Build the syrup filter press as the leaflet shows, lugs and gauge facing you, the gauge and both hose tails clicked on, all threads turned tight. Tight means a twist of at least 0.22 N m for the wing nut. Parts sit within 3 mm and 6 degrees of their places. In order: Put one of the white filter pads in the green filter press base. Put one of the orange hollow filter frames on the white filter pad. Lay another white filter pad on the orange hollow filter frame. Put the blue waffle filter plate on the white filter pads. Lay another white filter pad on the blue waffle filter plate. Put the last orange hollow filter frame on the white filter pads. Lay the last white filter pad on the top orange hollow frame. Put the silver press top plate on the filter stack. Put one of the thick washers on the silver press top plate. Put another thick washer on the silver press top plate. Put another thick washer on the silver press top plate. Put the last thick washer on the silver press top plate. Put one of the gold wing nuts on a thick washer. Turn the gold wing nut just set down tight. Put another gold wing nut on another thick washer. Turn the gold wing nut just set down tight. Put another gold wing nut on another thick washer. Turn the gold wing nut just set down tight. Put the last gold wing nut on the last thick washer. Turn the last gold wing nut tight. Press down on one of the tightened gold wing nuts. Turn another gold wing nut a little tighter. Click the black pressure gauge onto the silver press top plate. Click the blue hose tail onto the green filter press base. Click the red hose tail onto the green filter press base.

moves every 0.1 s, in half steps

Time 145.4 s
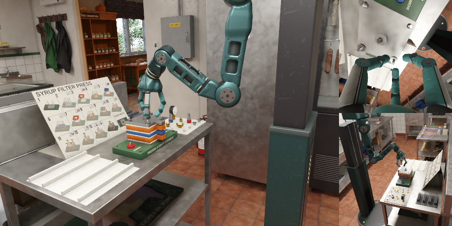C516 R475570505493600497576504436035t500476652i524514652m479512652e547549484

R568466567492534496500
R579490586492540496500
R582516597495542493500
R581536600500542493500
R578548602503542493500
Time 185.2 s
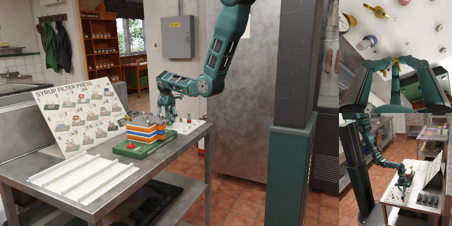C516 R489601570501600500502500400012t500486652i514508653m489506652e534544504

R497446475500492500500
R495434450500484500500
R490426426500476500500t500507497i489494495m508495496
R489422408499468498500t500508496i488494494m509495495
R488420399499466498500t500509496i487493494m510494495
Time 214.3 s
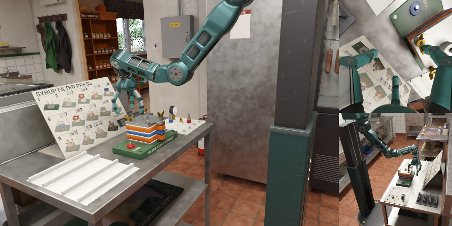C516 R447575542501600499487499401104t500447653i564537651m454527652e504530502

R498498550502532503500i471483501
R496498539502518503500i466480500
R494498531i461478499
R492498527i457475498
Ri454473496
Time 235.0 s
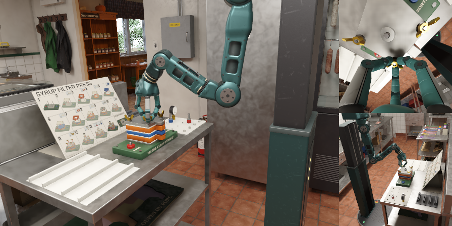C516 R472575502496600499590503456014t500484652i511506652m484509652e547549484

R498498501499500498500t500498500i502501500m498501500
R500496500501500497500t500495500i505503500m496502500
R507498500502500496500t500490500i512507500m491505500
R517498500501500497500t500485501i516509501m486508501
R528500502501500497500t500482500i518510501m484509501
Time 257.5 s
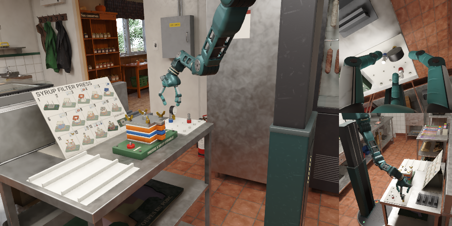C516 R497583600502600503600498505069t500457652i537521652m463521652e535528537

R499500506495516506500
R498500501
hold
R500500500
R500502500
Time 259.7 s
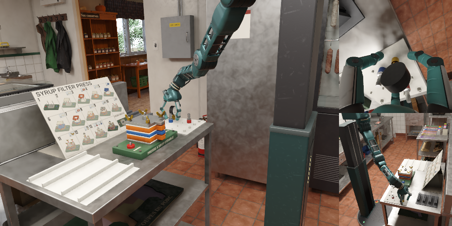C516 R497604600501600500600499500062t500461653i534520652m466520652e534523542

Rt500505500i496498500m504498500
Rt500505500i496498500m504498500
Rt500505500i496498500m504498500
Rt500505500i496498500m504498500
Rt500505500i496498500m504498500
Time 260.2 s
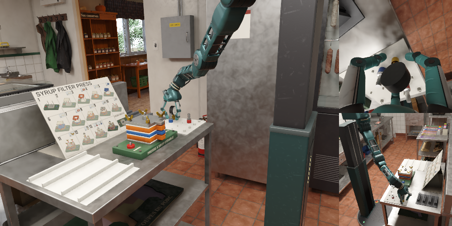C516 R497604600501600500600499500050t500468652i529517652m471517652e534523542

Rt500505500i496498500m504498500
Rt500505500i496498500m504498500
Rt500505500i496498500m504498500
Rt500505500i496498500m504498500
Rt500505500i496498500m504498500
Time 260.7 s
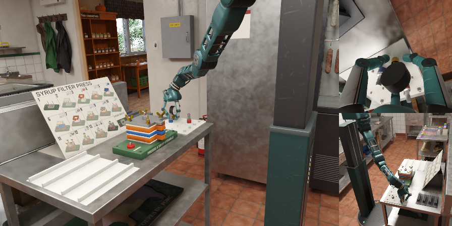C516 R497604600501600500600499500036t500476652i524514652m476514652e534523542

Rt500505500i496498500m504498500
Rt500505500i496498500m504498500
Rt500505500i496498500m504498500
Rt500505500i496498500m504498500
Rt500505500i496498500m504498500
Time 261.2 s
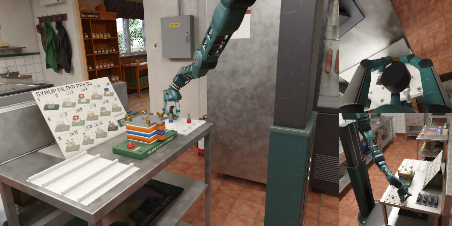C516 R497604600501600500600499500023t500484653i518511652m482510652e534523542

Rt500505500i496498500m504498500
Rt500505500i496498500m504498500
Rt500500499i496498500m504498500
Rt500502499i499499499m501499499
Rt500513494i486492492m514492492
Rt500524486i474485481m526485481
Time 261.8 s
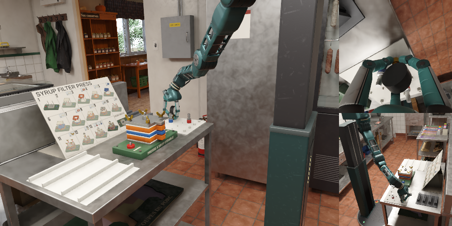C516 R497604600500600500600500500015t500487653i515509652m485509652e534523542

Rt500529480i467481472m534480472
Rt500528481i468482474
Ri469482476
hold
R502492499
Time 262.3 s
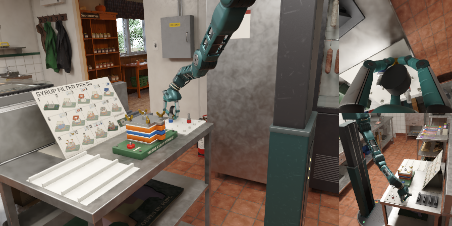C516 R496604600500600500600500500012t500489651i513507650m486508652e534523542

R502482499
R504464495500498500500
R506440484
R503424462500498500500
R496422437501498497500
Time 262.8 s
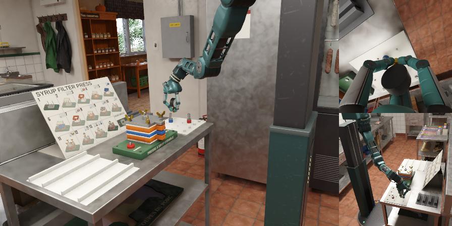C516 R497590595500600501600500501012t500489651i513507651m486508652e537530534

R488426416
R474434396
R461444381
R456450373
R452454371497502499500
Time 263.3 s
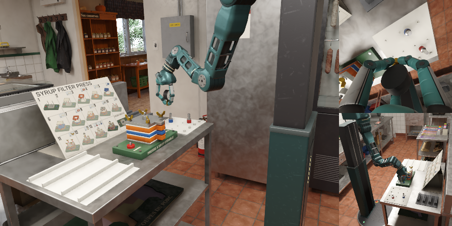C516 R489574566501600502600499501012t500489651i513507650m486508652e537541515

R452454371i470483477m534480472
R450456372
R450462372
R446472372498502501500
R443486376
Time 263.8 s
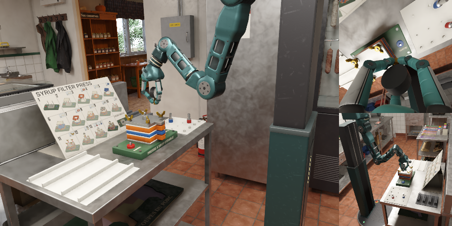C516 R475565533501600501600499500012t500489651i513507651m486508652e534546500

R446498391498502501500
R457504420
R473504451
R488504479
R497500495i470484477m534479471
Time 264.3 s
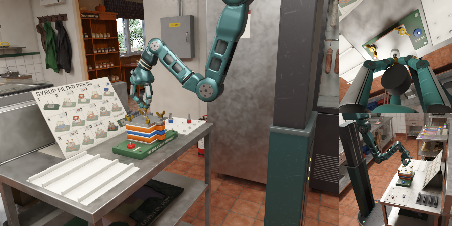C516 R467566517501600501600499499012t500489651i513507651m486508652e533546493

hold
Ri470484477m534479471
R498502501498500501500i470484477m534479471
R497508502493494500500i470484477m534479471
R495512503490490500500t499526483i470484477m534479471
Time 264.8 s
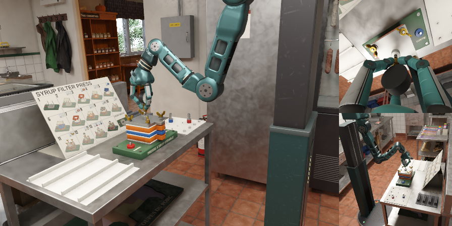C516 R467566517501600497600499502012t500489651i513507651m486508652e533546494

R495512506493492500500t499526483i470484477m534479471
R495510503496494501500t499526483i470484477m534479471
R498508501t499526483i470484478m534479471
R500508500t499526483i470484478m534479471
R502510499t499526483i470485478m534479471
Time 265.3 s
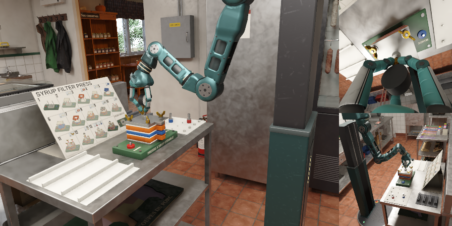C516 R466569518501600494600499505012t500489651i513507651m486508652e532546495

R502510499t499526483i470485478m534479471
R500512500t499526483i469485478m534479471
R500514500t499526483i469485478m534479471
R500514500t499526483i469485478m534479471
R500514500t499526483i469485477m534479471
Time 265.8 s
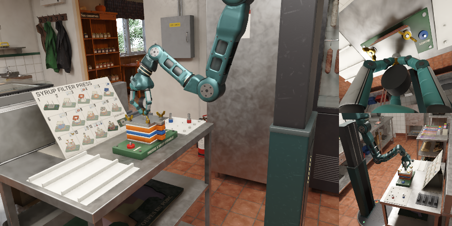C516 R466572518501600494600500505012t500489651i513507651m486508652e534546494

R500516500t499526483i470485478m534478471
R500522500t499526483i470485477m533479471
R500528500t499526483i470485478m533479471
R500530500i469482476m533481474
R502530499
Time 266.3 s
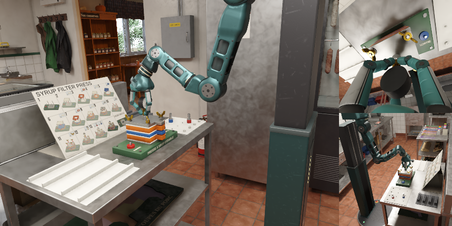C516 R466573518499600495600501505011t500490651i512507650m485509651e534547494

hold
hold
R502526499
R502528499
R503530498
R503532498
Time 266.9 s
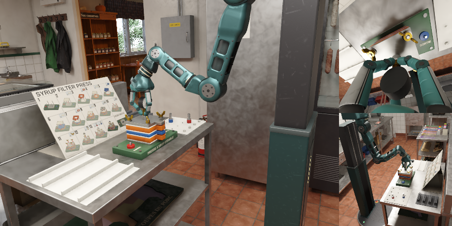C516 R466573518499600495600501505011t500490651i512507650m485509651e534547494

hold
hold
R502534499
R502536499
hold
R502538499
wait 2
R502540499
hold
R503542498
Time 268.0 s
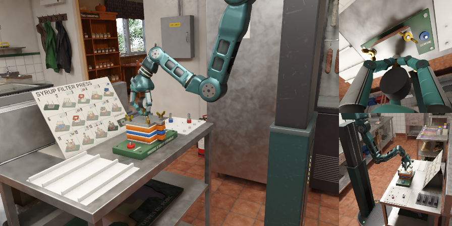C516 R466573518499600495600501505011t500490651i511507649m484509650e534547494

hold
hold
R502526499
R502510499
R502500499
R503494498
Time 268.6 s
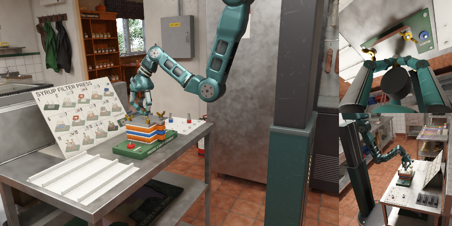C516 R466573518501600494600499505011t500490651i511507649m484509651e534547494

R503494498
hold
hold
hold
R502490496
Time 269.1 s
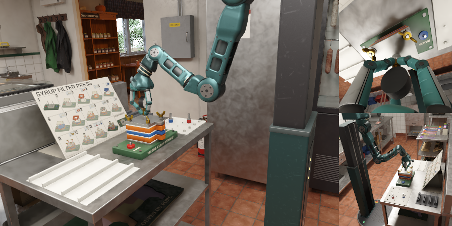C516 R466572518501600494600499505011t500490651i511507650m484509651e534547494

R502482496501500497500
R502480496
R502484496
R503496498
R500506500m535480473
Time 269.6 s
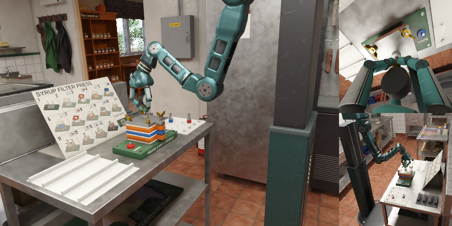C516 R467569517502600495600498505011t500490651i511507650m484509652e532546495

R498514501
R498514501
R501516502
R501522502
R500526500
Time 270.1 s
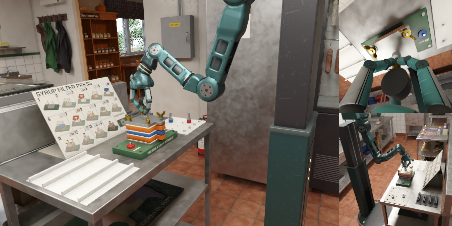C516 R466570517501600495600499505011t500491651i511506650m484509651e533546494

R501530502
R501536502
R503540501
R503536498
Ri474485480
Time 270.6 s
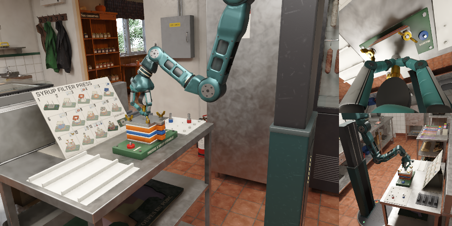C516 R466573518501600495600499505006t500494649i507504647m484509652e534547494

R502520496
hold
hold
R502522496
R502524496
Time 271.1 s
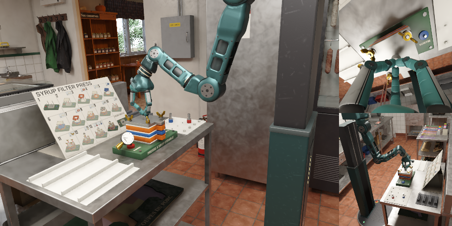C516 R466573518501600494600499505006t500494649i507504647m484509652e534546494

R502526496
R502528496
hold
hold
hold
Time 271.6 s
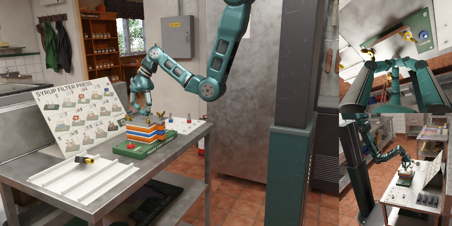C516 R466574518501600494600499505006t500494649i507504647m484509652e534546494

hold
hold
hold
hold
hold
R502524496t500513492i484491490m523487486
